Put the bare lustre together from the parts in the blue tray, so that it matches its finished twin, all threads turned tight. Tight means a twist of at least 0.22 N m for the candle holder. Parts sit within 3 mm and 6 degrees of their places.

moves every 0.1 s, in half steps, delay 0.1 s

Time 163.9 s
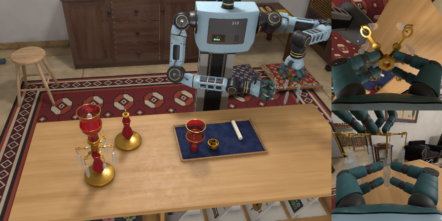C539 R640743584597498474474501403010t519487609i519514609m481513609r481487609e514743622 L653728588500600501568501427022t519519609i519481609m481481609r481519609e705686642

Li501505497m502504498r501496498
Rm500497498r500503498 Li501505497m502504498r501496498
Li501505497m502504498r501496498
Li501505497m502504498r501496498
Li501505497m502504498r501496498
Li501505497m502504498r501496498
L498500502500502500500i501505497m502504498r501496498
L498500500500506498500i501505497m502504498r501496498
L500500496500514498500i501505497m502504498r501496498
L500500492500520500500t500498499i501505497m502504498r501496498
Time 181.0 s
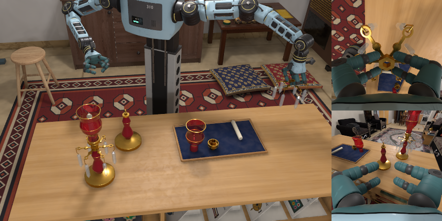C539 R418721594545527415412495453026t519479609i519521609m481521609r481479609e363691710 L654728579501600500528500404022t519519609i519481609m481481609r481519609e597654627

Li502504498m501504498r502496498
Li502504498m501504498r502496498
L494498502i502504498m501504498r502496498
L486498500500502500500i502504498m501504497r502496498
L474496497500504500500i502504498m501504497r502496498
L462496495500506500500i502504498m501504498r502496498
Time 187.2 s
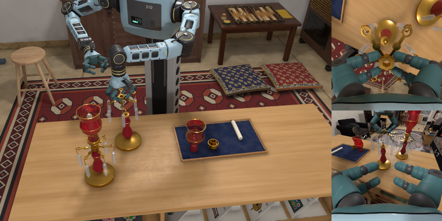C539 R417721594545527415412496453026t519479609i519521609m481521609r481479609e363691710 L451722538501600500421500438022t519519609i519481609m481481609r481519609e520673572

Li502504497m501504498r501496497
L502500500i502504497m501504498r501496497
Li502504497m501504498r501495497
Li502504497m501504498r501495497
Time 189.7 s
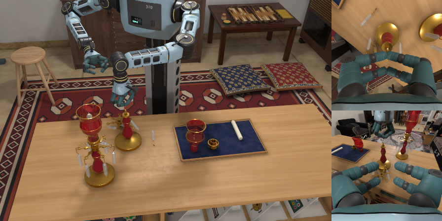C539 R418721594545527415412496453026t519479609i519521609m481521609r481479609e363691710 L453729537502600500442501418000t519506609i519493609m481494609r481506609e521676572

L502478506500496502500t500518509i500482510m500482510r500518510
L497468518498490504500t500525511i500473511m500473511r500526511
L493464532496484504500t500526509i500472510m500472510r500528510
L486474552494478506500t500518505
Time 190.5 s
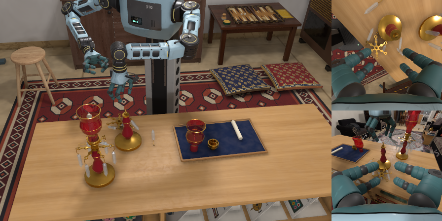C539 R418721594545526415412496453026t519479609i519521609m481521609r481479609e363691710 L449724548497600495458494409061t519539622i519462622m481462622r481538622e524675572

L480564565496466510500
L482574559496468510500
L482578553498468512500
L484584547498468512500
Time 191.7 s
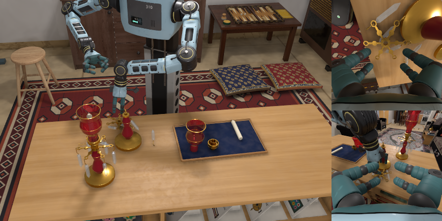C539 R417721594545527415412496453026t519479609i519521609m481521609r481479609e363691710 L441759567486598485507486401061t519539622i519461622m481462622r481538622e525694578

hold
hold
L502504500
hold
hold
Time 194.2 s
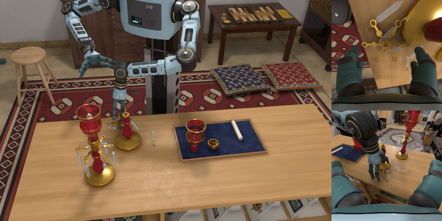C539 R417721594545527415412496453112t519407614i519592615m481591616r481407614e363691710 L441761567485598485509486401112t519566631i519434631m481434631r481566631e524696578

R496500504508502492500t500513509i500487509m500487509r500513509 L504496502498506500500t500487500i500512500m500512500r500487500
R492498508519502481500t500513508i500487508m500487508r500513508 L504492502498512498500t500488500i500512500m500512500r500488500
R484496513533504469500t500511507i500488508m500489507r500512508 L504492502496524498500t500488500i500511500m500511500r500488500
R477496517541508459500t500498499i500500499m500501499r500500499 L504492502496536496500t500488500i500511500m500511500r500488500
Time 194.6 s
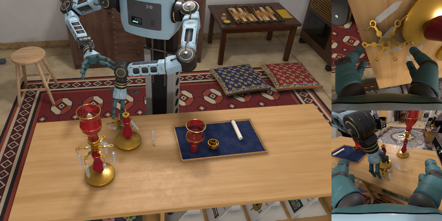C539 R417721595546529416412503453112t519419622i519582622m481580623r481419622e362689709 L441760567485598485505485401093t519554631i519445631m481445631r481555631e524695578

R467496519548514454500t500502502i500497502m500497502r500503502 L504496500494544494500t500488500i500511500m500511500r500488500
R465494521550516452500t500505502i500494503m500494503r500506503 L504496500494546494500t500488500i500511500m500511500r500488500
R467494521552516448500t500510505i500488506m500488506r500512506 L504498502492548494500t500489500i500511500m500511500r500488500
R469492523552516446500t500504502i500497502m500498501r500503502 L504498502492550494500t500495500i500510500m500510500r500495500
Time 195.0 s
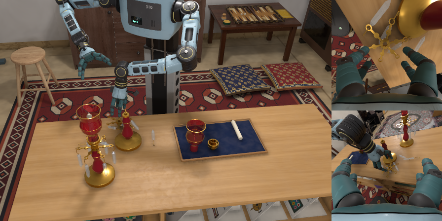C539 R412720598548538421414536465112t519423625i519577625m481576625r481424625e358676708 L441760567485598485482483403066t519540631i519457631m481457631r481541631e525694577

R467492523552520444500t500503502i500498501m500497501r500502501 L504500502492552494500t500496500i500504500m500505500r500495500
R467490523552522442500t500498499i500503499m500504498r500497499 L504500500492554494500i500504500m500504500r500497500
R465492523552524442500 L504502502492554492500t500495499i500506499m500506499r500492499
R465492523552524442500m500503499 L506502502492554492500t500499500i500503500m500502500r500498500
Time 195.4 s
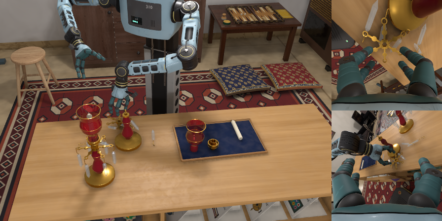C539 R406719602553545428427568489112t519426626i519574626m481573627r481426626e358670710 L441759567484598486454480413054t519534631i519464632m481465631r481535631e525692577

R465494525552524444500 L506502500492554492500
R465494525552526444500 L506504500492554494500i500499500
R465494525552526444500 L506504500492554494500t500501500
R465494525550526442500 L504504502492554494500
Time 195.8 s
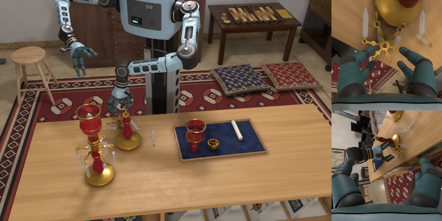C539 R401718605558547434453586520112t519425625i519575626m481575626r481425626e358664712 L442760567484598486430479432051t519533631i519466631m481466631r481533631e525690576

R465494525548526442500 L504504500492554494500
R463494525546524440500 L504504500492554494500
R463496525546522438500 L506504500492554494500
R465496527544522437500 L506504502492554494500
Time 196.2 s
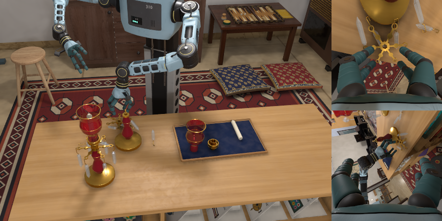C539 R395717609564545437486587548112t519425625i519575626m481575626r481425626e359661713 L442760567484598487412480457052t519534631i519466631m481466631r481534631e525689575

R465496525544520435500 L506504502492554494500
R465496525544518435500 L504504500492552494500
R465496525544514433500 L504504500492552494500
R465498525542510433500 L504506500492552494500e498480494
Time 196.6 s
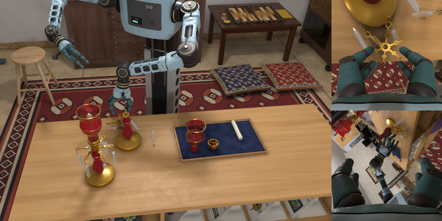C539 R389716613572536440522570568112t519425625i519575626m481575626r481425626e359660713 L443760567484598487403482485052t519534631i519466631m481466631r481534631e526687575

R465498525542508431500 L506506500490554494500
R465498523542506431500 L506504500490554494500
R467496523540502431500 L506504502492554494500
R467498523538498433500 L504504502492552494500
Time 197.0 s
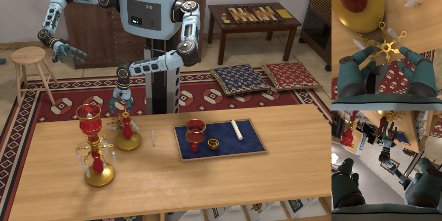C539 R383715617580521443546539579112t519425625i519575626m481575626r481425626e358665712 L443761567483598487402485515052t519534631i519466631m481466631r481534631e525685574

R471498521534496437500 L504504502492548496500
R475500517530494447500 L504504500494540496500
R484500513521494461500 L504502500496528498500
hold
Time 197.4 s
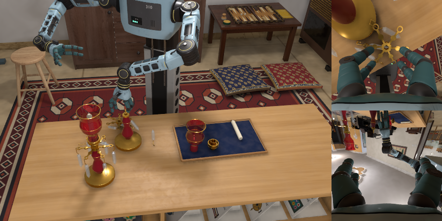C539 R378714620585504447553507585112t519425625i519575626m481575626r481425626e358673710 L443761567483598488409489540052t519534631i519466631m481466631r481534631e525684574

hold
hold
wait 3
R504500500
R506500498
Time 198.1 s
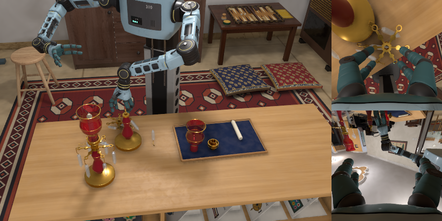C539 R377714621586500449551500586112t519425625i519575626m481575626r481425626e358676709 L443761567483598488411490544052t519534631i519466631m481466631r481534631e525684574

hold
hold
hold
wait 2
L500502502500502500500 B500500502
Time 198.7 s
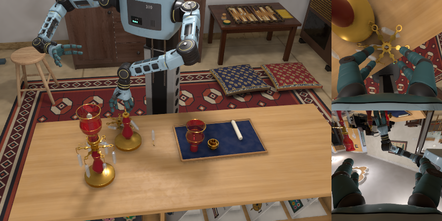C539 R377714620586500448552500586112t519425625i519575626m481575626r481425626e358676709 L443761567483598488411490544052t519534631i519466631m481466631r481534631e525684574

L500502504 B501499503
L498502506 B502498505
L496502510500504500500 B502498507
L492502512 B503498509
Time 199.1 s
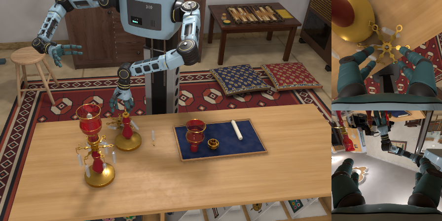C539 R377714619586500449551500586112t519425625i519575626m481575626r481425626e357676707 L444761567483598488411490544052t519534631i519466631m481466631r481534631e525684574

L492500514500506500500 B503497510
L490500514500506500500 B504496512
L487500516500508500500 B504496514
L485502518500508500500 B505496515
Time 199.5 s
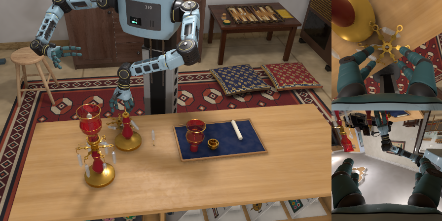C539 R378714615588500452548500588112t519425625i519575626m481575626r481425626e355676703 L444761567483598488411490544052t519534631i519466631m481466631r481534631e525684575

L485502520500508500500 B505496516
L485502522500510500500 B506495517
L483502523500510502500 B506495519
L479502525500510502500 B506495520
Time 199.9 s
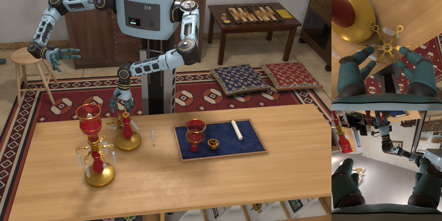C539 R378714608590500457543500590112t519425625i519575626m481575626r481425626e352676696 L444761567483598488411490544052t519534631i519466631m481466631r481534631e525684575

L479502527500510500500 B506494521
L479500529500512500500 B507494522
L477500529500514500500 B507494523
L477502529500514500500 B508494524
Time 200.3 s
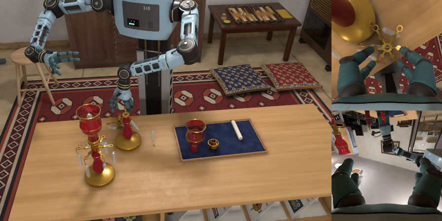C539 R380714600593500462538500593112t519425625i519575626m481575626r481425626e348676686 L444761567483598488411490544052t519534631i519466631m481466631r481534631e526685577

L477502529500514500500 B508493524
L475502531500512500500 B508493525
L475502531500512502500 B507493525
L475500533500514502500 B508493525
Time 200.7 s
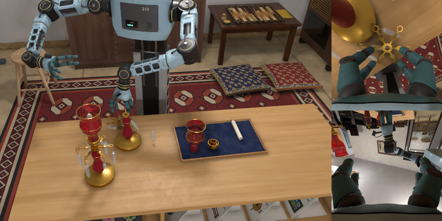C539 R382714591595500469531500595112t519425625i519575626m481575626r481425626e344676674 L444761566484598488411490544052t519534631i519466631m481466631r481534631e526685578

L475500533500514502500 B508493525
L475500533500514500500 B508493525
L475502531500514500500 B508493525
L475502533500514500500 B508493525
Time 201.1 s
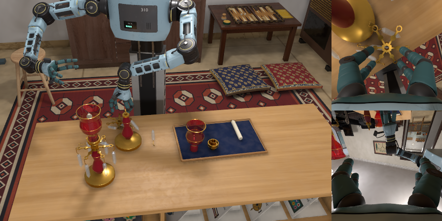C539 R385714582597500476524500597112t519425625i519575626m481575626r481425626e340676662 L443761567483598488411490544052t519534631i519466631m481466631r481534631e526685580

L475502531500514500500 B508494525
L477502531500512500500 B507494524
L477500531500512500500 B507494523
L477500529500512500500 B507494522
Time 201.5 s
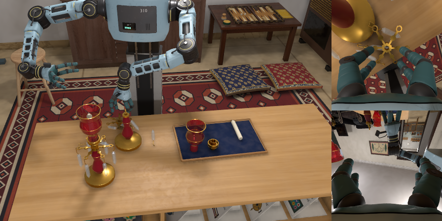C539 R388714573599500483517500599112t519425625i519575626m481575626r481425626e338676650 L443762567483598488411490544052t519534631i519466631m481466631r481534631e525686581

L477500529500512500500 B507494521
L479502527500512502500 B506494520
L481502525500510502500 B506494520
L483502525500510500500 B506495519
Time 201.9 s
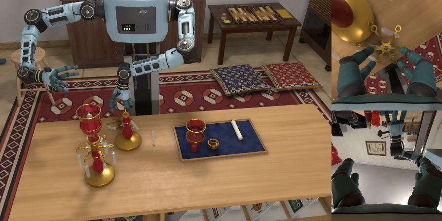C539 R391714566599500489511500599112t519425625i519575626m481575626r481425626e337676639 L443761567483598488411490545052t519534631i519466631m481466631r481534631e525686582

L483502523500510500500 B505496517
L485502522500510500500 B505496515
L487500520500508500500 B504496514
L487500518500506500500 B504496512
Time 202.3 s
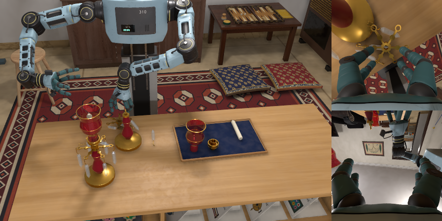C539 R395714560600500494506500600112t519425625i519575626m481575626r481425626e337676631 L443761567483598488411490545052t519534631i519466631m481466631r481534631e525687583

L487500516500506500500 B503497510
L490502514 B503498509
L494502512500504502500 B502498508
L496502510 B502498506
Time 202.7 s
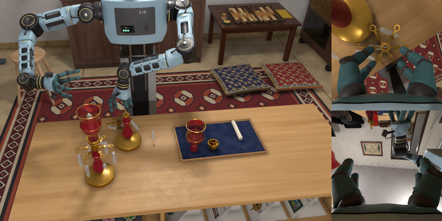C539 R396714557600500497503500600112t519425625i519575626m481575626r481425626e336676625 L442761567483598488411490545052t519534631i519466631m481466631r481534631e525687584

L498500508500502500500 B501499504
L498500504500502500500
hold
hold
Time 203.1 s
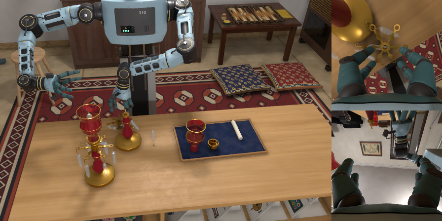C539 R397714556600500498502500600112t519425625i519575626m481575626r481425626e337676623 L442761568483598488411490545052t519534631i519466631m481466631r481534631e525687584

L502502502
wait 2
L500516498
L500530496
L500544492500498500500
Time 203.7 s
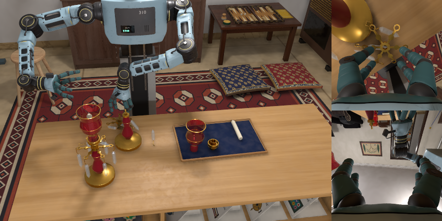C539 R397714556600500498502500600112t519425625i519575626m481575626r481425626e337676623 L442762567483598489412490546052t519534631i519466631m481466631r481534631e525687584

L498552492
L496554492498498502500
L496554494498498502500
L496546496
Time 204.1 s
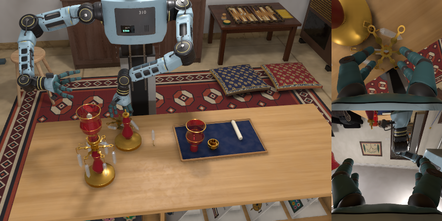C539 R397714556600500498502500600112t519425625i519575626m481575626r481425626e337676623 L442770566483598488411490545052t519534631i519466631m481466631r481534631e522691585

L496538498
L498526500
hold
hold
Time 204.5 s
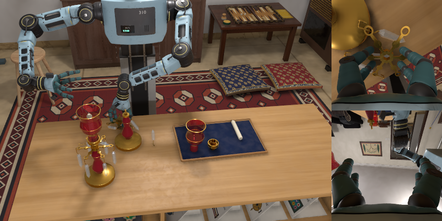C539 R397714556600500498502500600112t519425625i519575626m481575626r481425626e337676623 L441776565483598488411490544052t519534631i519466631m481466631r481534631e520694587

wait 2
Lt500495500i500505500m500505500r500495500
hold
Lt500495500i500505500m500505500r500495500
Lt500495500i500505500m500505500r500495500
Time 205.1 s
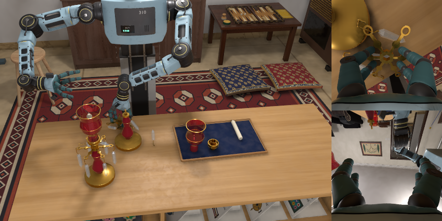C539 R397714556600500498502500600112t519425625i519575626m481575626r481425626e337676623 L441776565482598488411489544046t519531631i519469631m481469631r481531631e520694587

Lt500495500i500505500m500506500r500495500
Lt500495500i500505500m500506500r500495500
Lt500495500i500505500m500506500r500495500
Lt500495500i500505500m500506500r500495500
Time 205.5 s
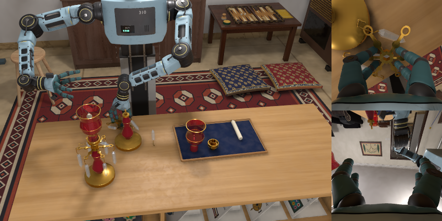C539 R397714556600500498502500600112t519425625i519575626m481575626r481425626e337676623 L441776565482598488411489544035t519525631i519474631m481475631r481526631e520694587

Lt500495500i500505500m500506500r500495500
Lt500501500i500505500m500501500r500495500
Lt500496499i500505499m500506498r500495499
Lt500489496i500516494m500518493r500484494
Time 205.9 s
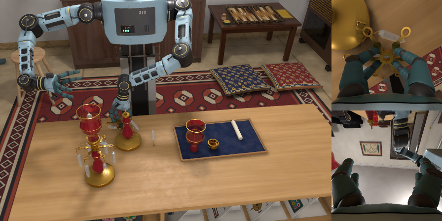C539 R397714556600500498502500600112t519425625i519575626m481575626r481425626e337676623 L441776565482598488411489544028t519522632i519478632m481478632r481521632e520694587

Lt500481493i500525489m500528488r500475489
Lt500481492i500529486m500530486r500471486
Lt500489496i500518492m500519491r500481491
Lt500496500i500507498m500509497r500490496
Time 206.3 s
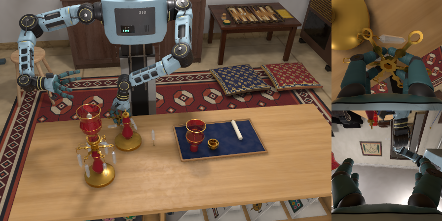C539 R397714556600500498502500600112t519425625i519575626m481575626r481425626e337676623 L441776565482598488411489544000t519507626i519495625m481495626r481507626e520694587

Lm500508497r500490497
Lt500495499m500509497r500489496
Lt500494498i500509496m500510495r500488495
Li500510496m500512495r500487495
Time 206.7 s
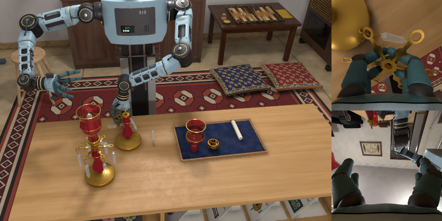C539 R397714556600500498502500600112t519425625i519575626m481575626r481425626e337676623 L441776565482598488411489544000t519507628i519495627m481495627r481507628e520694587

L502500500t500494498
L502494500i500511495r500487494
L502486500t500493498m500513494r500486493
L500478502i500512494
L498474502t500493497r500485493
L494472500t500493497i500513494m500514493
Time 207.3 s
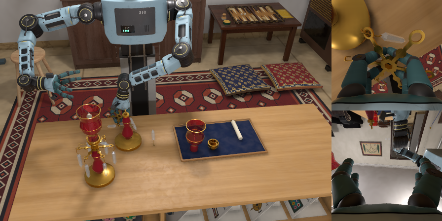C539 R397714556600500498502500600112t519425625i519575626m481575626r481425626e337676623 L441774565482598488411489544000t519506628i519495627m481495628r481507628e520694587

L490468500
L486468498t500491496i500515492m500517491r500482491
L482470497t500489494i500518490m500519489r500480488
L480472497t500487493i500520488m500521487r500477486
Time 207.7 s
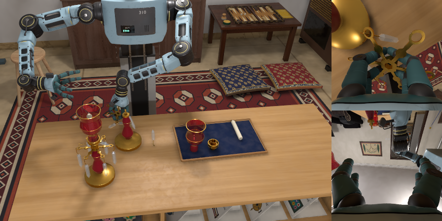C539 R397714556600500498502500600112t519425625i519575626m481575626r481425626e337676623 L439770565482598488411489544000t519506629i519495628m481496628r481507629e520691586

L478474497
L478474495
L478472495
L478472497
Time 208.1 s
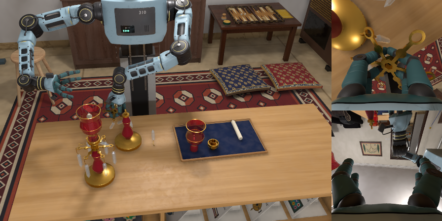C539 R397714556600500498502500600112t519425625i519575626m481575626r481425626e337676623 L436765564482598488411489544000t519506628i519495628m481496628r481506629e518690585

L480472497
L482470497
L486468498m500521487
L492466500
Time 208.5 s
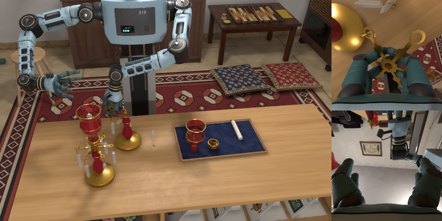C539 R397714556600500498502500600112t519425625i519575626m481575626r481425626e337676623 L432761563482598488411489544000t519506628i519495628m481496628r481506629e515688585

L496466502
L500464502i500519489r500478487
L502464500
L502464502
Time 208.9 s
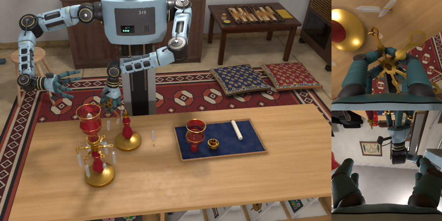C539 R397714556600500498502500600112t519425625i519575626m481575626r481425626e337676623 L431755563482598488411489544000t519506628i519496627m481496628r481506629e514685584

L502464502
L502466502
L500468502
L500472502
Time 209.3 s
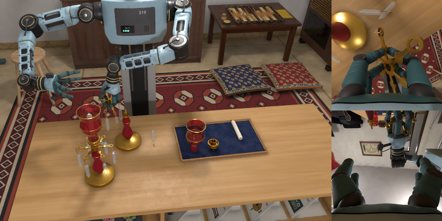C539 R397714556600500498502500600112t519425625i519575626m481575626r481425626e337676623 L431749563482598488411489544000t519506628i519496628m481496628r481506629e515683583

L502476502
L502484502
hold
hold
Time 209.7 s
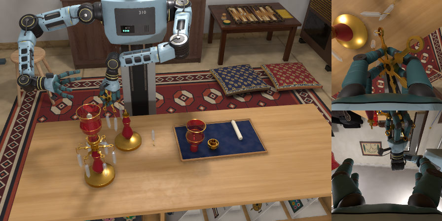C539 R397714556600500498502500600112t519425625i519575626m481575626r481425626e337676623 L431745563482598488411489544000t519506628i519496628m481496628r481506629e516681582

hold
hold
hold
hold
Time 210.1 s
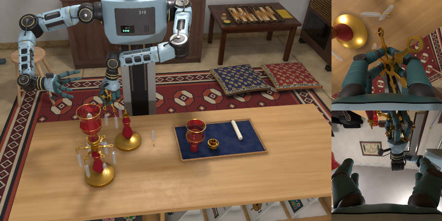C539 R397714556600500498502500600112t519425625i519575626m481575626r481425626e337676623 L431745563482598488411489544000t519506628i519496628m481496628r481506629e516681582

R504504502498500498500 L502496500500498500500
R508506504498500496500 L504490500500496500500
R512510504496500494500 L504486498500494500500
R516512505496502492500 L506482498500492500500
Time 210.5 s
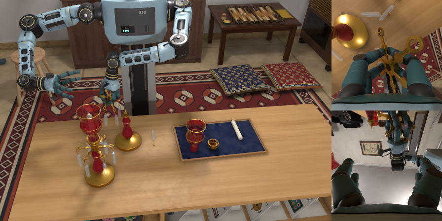C539 R397714556600499498502501600112t519425625i519575626m481575626r481425626e337676623 L431745563482598488411489544000t519506628i519496628m481496628r481506629e516680582

R518516505494502488500 L508480496500492500500
R520520507492502486500 L508476494500490500500
R522524507493502484500 L508472494500488498500
R526526509491502482500 L508468492500486498500
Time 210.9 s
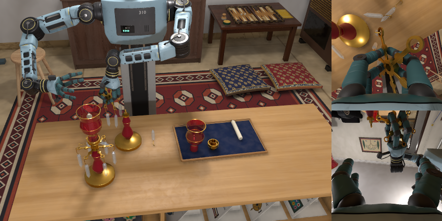C539 R400716557600493497503503600112t519425625i519575626m481575626r481425626e337680622 L432741562483598487409489540000t519506628i519496628m481496628r481506629e516679582

R528530509491504482500 L510466492500486498500
R530532509489504480500 L510464490500484500500
R530534509489504478500 L510462490500484500500
R530534509489504478500 L510460490500484500500
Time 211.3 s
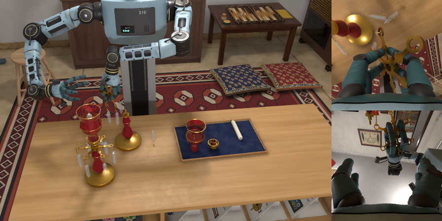C539 R403720557598483497505508600112t519425625i519575626m481575626r481425626e340687622 L433736560485598486406490533000t519506628i519496628m481496628r481506629e517676581

R532534507491506478500 L510462492500484500500
R532532507491506478500 L510464492500484500500
R536532507491506478500 L510466492500486500500
R536528507489506478500 L508468494500488500500
